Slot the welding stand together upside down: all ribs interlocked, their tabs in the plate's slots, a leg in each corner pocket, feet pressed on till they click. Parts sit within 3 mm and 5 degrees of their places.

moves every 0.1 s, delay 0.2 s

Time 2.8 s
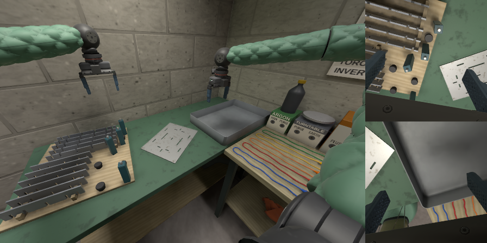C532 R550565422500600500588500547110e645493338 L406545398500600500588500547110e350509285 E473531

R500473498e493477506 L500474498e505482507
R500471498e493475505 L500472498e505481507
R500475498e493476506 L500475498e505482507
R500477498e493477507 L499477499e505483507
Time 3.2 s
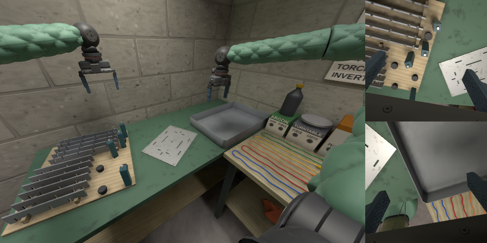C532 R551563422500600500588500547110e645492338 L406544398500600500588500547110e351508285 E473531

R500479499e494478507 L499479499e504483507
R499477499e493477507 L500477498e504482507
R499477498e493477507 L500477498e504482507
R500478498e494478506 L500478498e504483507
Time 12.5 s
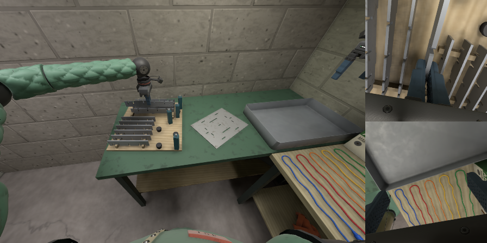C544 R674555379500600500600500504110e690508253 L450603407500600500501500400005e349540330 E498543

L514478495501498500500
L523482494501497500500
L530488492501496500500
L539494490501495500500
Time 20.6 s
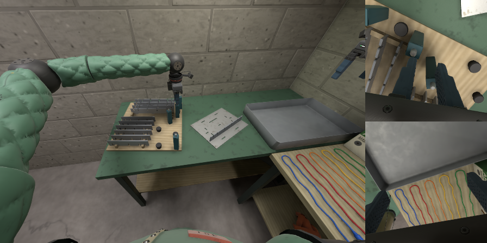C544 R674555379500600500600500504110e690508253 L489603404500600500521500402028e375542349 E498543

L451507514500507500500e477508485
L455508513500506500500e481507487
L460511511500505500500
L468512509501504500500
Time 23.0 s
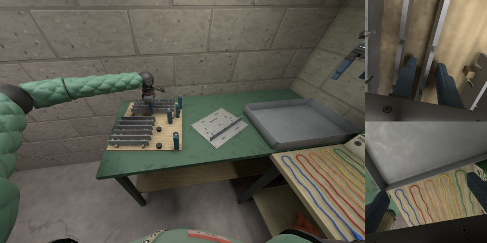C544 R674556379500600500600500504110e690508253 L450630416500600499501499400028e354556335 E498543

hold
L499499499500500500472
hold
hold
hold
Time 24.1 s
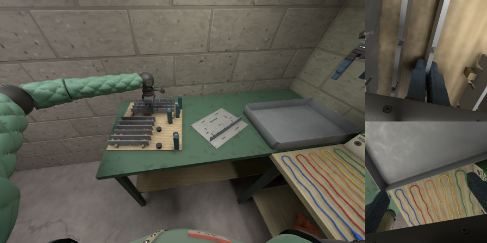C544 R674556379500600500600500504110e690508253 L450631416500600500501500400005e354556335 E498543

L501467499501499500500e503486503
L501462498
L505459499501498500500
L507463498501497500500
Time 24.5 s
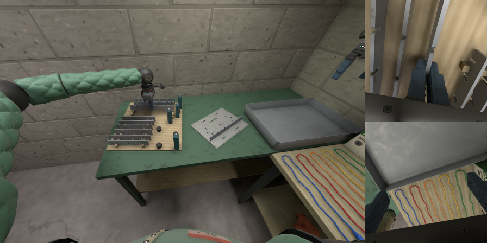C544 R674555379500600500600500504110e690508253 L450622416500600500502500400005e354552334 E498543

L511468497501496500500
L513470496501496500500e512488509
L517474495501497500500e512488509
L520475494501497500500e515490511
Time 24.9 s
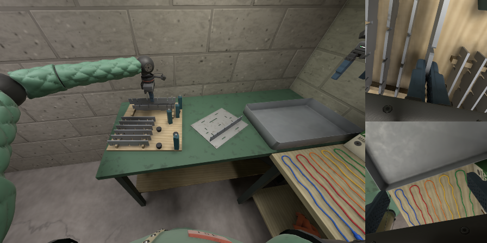C544 R674556379500600500600500504110e690508253 L454608415500600501507501400005e354547335 E498543

L523477493501496500500e518492513
L526481492501495500500e521494515
L530482492501495499500e523494516
L532485491501495499500e524494516
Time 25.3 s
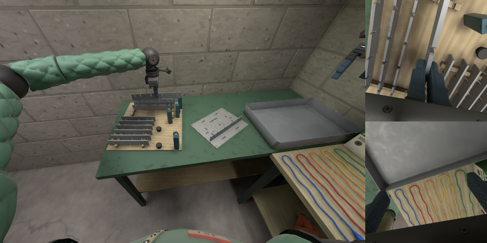C544 R674555379500600500600500504110e690508253 L463599413499600503512503401005e358541338 E498543

L535489490501495500500e526497517
L538491490502494500500e531496519
L542493489502493500500e534496520
L543495489502493500500e536497520
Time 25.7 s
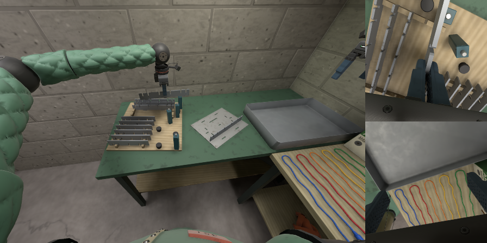C544 R674555379500600500600500504110e690508253 L477595410499600504520504402005e366538343 E498543

L547497488502493500500e540498521
L550500487502492500500
L551503486502491501500
L552505486502491501500
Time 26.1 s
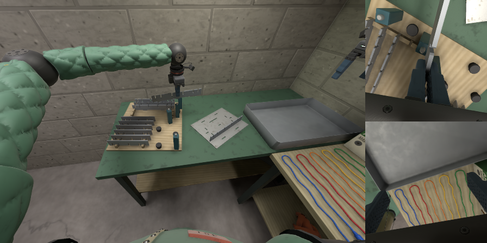C544 R674555379500600500600500504110e690508253 L496594406498600507530507405005e378535351 E498543

L552506486503492501500e551502519
L553507486503492500500e552502517
L552508486502492500500e555505516
L552511486502491500500e556508514
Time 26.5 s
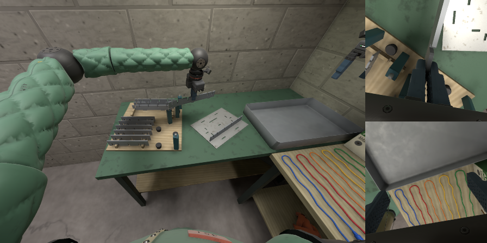C544 R674555379500600500600500504110e689508253 L518597401495599509542510410005e396536358 E498543

L550512486502492501500e557509512
L547514487502493501500e553510509
L542514488501494500500e549512507
L537516490501495500500e545513505
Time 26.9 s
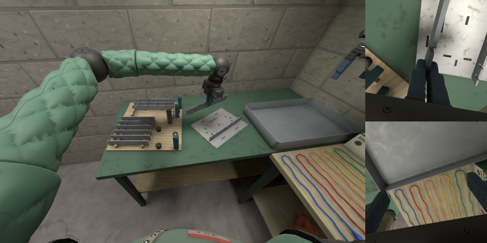C544 R673556379500600500600500504110e689508253 L539603396493599511552513416005e416537364 E498543

L530518491501496500500e538513503
L524518493501497500500
L517519494501497500500
L512518496
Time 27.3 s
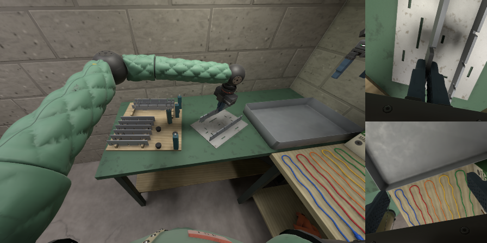C544 R673554379500600500600500504110e688507253 L555611392491599512559515420005e435541366 E498543

L506516497
L502510498
L500504498
hold
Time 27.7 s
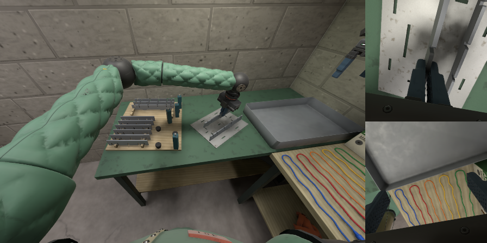C544 R673554379500600500600500504110e688507253 L558618392491599512560515421005e439545366 E498543

L500497499500499500500
hold
L499497499
L499498499
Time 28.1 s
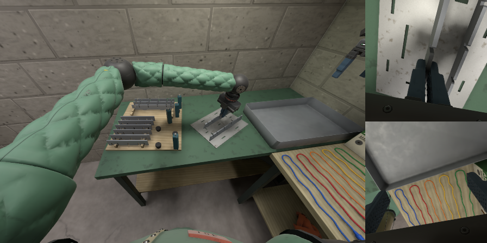C544 R673554379500600500600500504110e689507253 L559619392491599512561515422005e439546367 E498543

L499505499
L500513499
L500519499
L499518499
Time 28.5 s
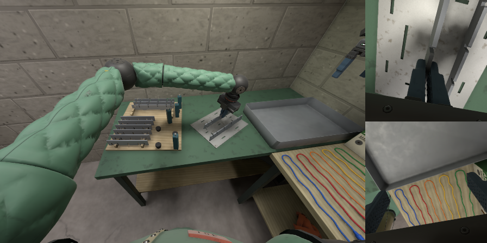C544 R673554379500600500600500504110e688507253 L559623392491599512561515422005e440548367 E498543

L499516499
L499513498
L499507498
L499503499
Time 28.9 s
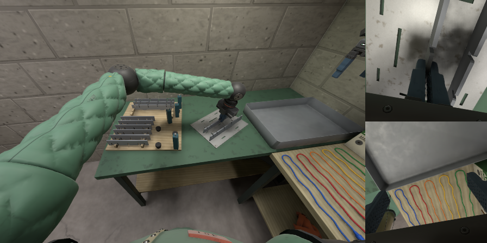C544 R673554379500600500600500504110e688507253 L559631391491599512561515422005e440553366 E498543

L500501498
hold
L501501497
L501501497e508503500
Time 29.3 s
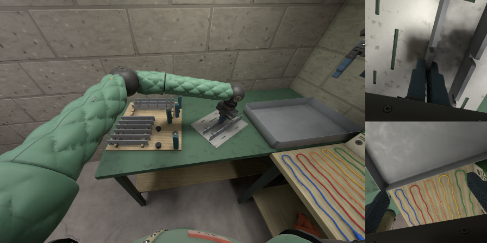C544 R673554379500600500600500504110e689507253 L559632391491599512561515422005e441554367 E498543

L500501498497500498500e503507499
L499501500494499495500e497514500
L498498501491499493500
L498499501491499492500
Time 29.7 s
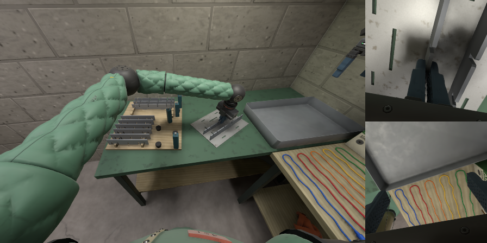C544 R673554379500600500600500504110e688508253 L559633391492599510561513421005e441554367 E498543

L498498501
hold
hold
hold
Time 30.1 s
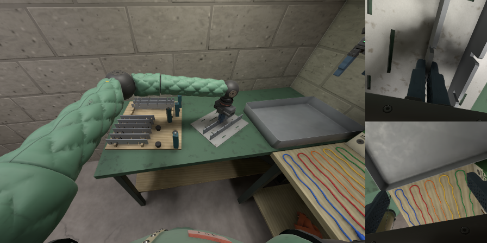C544 R673552379500600500600500504110e688506253 L559631392500600499562500421005e436557366 E498543

L500500500500500499523
hold
hold
hold
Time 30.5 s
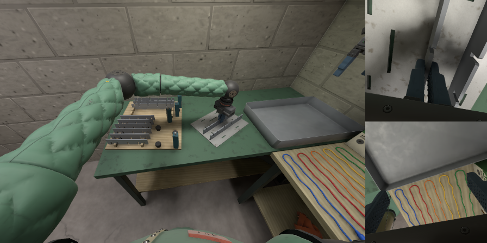C544 R673553379500600500600500504110e688506253 L559631392500600500561500421017e436557366 E498543

L499497498
L499488498
L498478499
L497470500
L495468500500501500500
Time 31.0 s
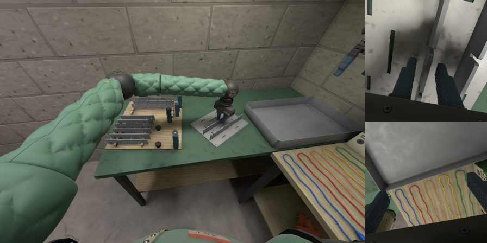C544 R673553379500600500600500504110e688506253 L559630392500600500561500421028e435557366 E498543

Re498497508 L490470502500502500500e498486500
L485473503500503500500
L480474506500504500500
L475477506500504500500
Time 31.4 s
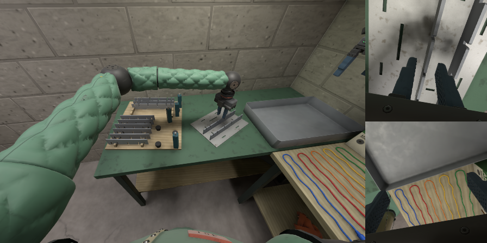C544 R673553379500600500600500504110e688506253 L557619392500600500560500420028e433551367 E498543

L469479508500504500500
L464480510500505500500
L460483512500507500500e473493496
L455485513500508500500e470493495
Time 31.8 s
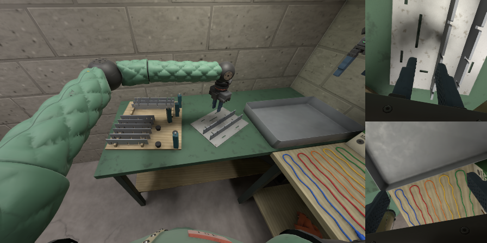C544 R673553379500600500600500504110e688506253 L547609395500600500556500417028e423546366 E498543

L449487514500509500500e465497493
L447488515500509500500e463498491
L444492517500509500500
L444492517500510500500
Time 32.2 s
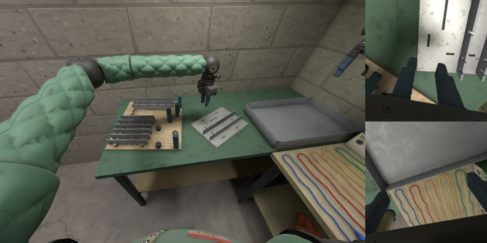C544 R673553379500600500600500504110e689507253 L526603402500600500545500411028e403543361 E498543

L443495517500510500500
L443496516500510501500e466502487
L442497517500510501500e467500486
L443498517500511500500e468500485
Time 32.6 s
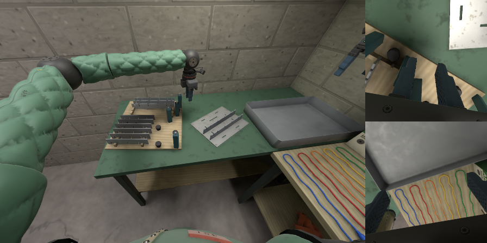C544 R674552379500600500600500504110e689506253 L507600408501600500534500406028e390542357 E498543

L443501517500510500500
L444502516500509500500
L447503516500508500500
L450506515500508500500e481506489
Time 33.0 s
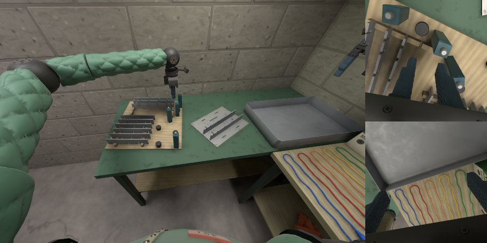C544 R674552379500600500600500504110e689507253 L483600415500600500519500402028e374542349 E498543

L456508513500507501500e484506490
L460510511500506501500e488506492
L467514508500504500500e491510494
L473514507501503500500e492510495
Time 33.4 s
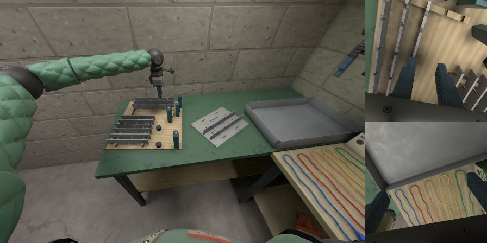C544 R674553379500600500600500504110e690507253 L463604421500600500508500400028e364545342 E498543

L480516506501503500500
L485520503500503500500
L491518501
L495511501
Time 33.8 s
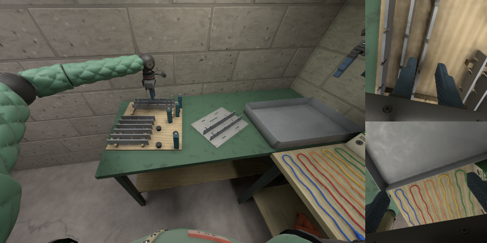C544 R674554379500600500600500504110e690508253 L451613425500600500502500400028e358551338 E498543

L498505500
hold
hold
hold
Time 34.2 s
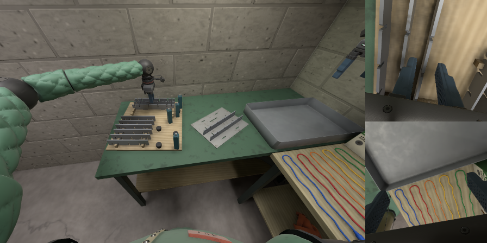C544 R674554379500600500600500504110e690508253 L449617425500600499501499400028e358552338 E498543

L500505499
L500513499
L499520498
L499522498
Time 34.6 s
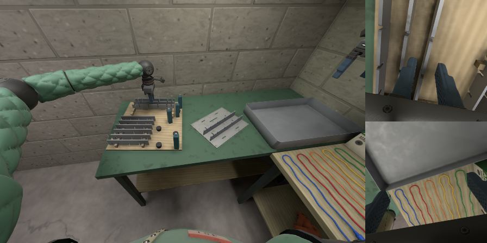C544 R674554379500600500600500504110e690508253 L450619426500600500501500400028e358553338 E498543

L499520498
L500514499
L499507498
hold
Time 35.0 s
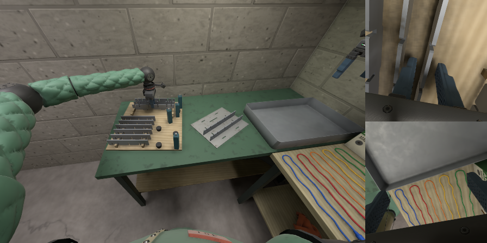C544 R674554379500600500600500504110e690508253 L450628425500600499501499400028e358558338 E498543

hold
hold
L499498499500500500472
hold
hold
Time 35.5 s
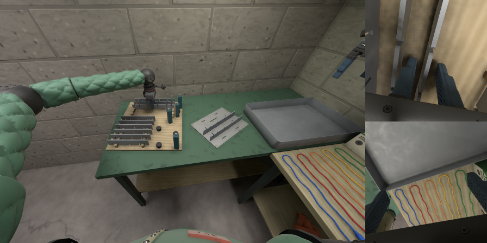C544 R674554379500600500600500504110e690508253 L450629425500600500501500400028e358558338 E498543

hold
hold
hold
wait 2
L500489499
